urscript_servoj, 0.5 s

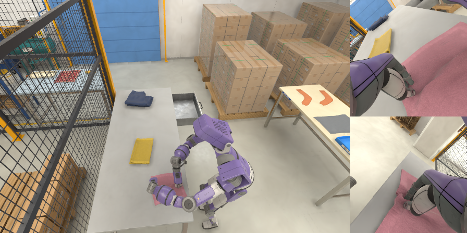R joints 48 30 -50 111 60 -72 -38, 354 1 817, 0 0 -100, -2 100 0, 0, tips 15 42 122, 20 57 125, 5 56 124, -12 52 122. L joints 79 18 -66 60 89 -63 -61, 547 5 826, 0 0 -100, -2 100 0, 8, tips 15 -35 125, 21 -58 126, 4 -58 125, -12 -58 121. Torso joints 458. Base. Camera 474 728 2262, -8 -73 -68, -99 11 1
servoj([0.8309, 0.5180, -0.8809, 1.9304, 1.0548, -1.2487, -0.6583]) # right
rq_move(255) # right
set_thumb([0.015, 0.042, 0.122]) # right
set_index([0.020, 0.057, 0.125]) # right
set_middle([0.005, 0.056, 0.124]) # right
set_ring([-0.012, 0.052, 0.122]) # right
servoj([1.3875, 0.3075, -1.1502, 1.0415, 1.5451, -1.1023, -1.0680]) # left
rq_move(233) # left
set_thumb([0.015, -0.035, 0.125]) # left
set_index([0.021, -0.058, 0.126]) # left
set_middle([0.004, -0.058, 0.125]) # left
set_ring([-0.012, -0.058, 0.121]) # left
set_torso([0.458])
set_base([0.000, 0.000, 0.0000])

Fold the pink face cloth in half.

servoj([0.8315, 0.5176, -0.8814, 1.9306, 1.0538, -1.2503, -0.6566]) # right
set_thumb([0.019, 0.068, 0.109]) # right
set_index([0.020, 0.039, 0.117]) # right
set_middle([0.005, 0.048, 0.121]) # right
servoj([1.3916, 0.3127, -1.1482, 1.0544, 1.5446, -1.1085, -1.0576]) # left
rq_move(182) # left
set_thumb([0.015, -0.023, 0.125]) # left
set_index([0.021, -0.071, 0.126]) # left
set_middle([0.004, -0.071, 0.125]) # left
set_ring([-0.012, -0.071, 0.121]) # left
